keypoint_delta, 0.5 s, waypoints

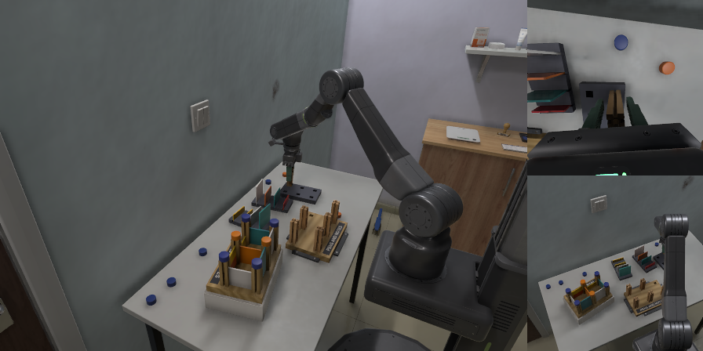R 121 680 1262, 0 100 0, 29 0 96, 41. Base. Camera 747, 0 47 88, 100 -1 0

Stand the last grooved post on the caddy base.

R501525500499501500499501500 B500500500
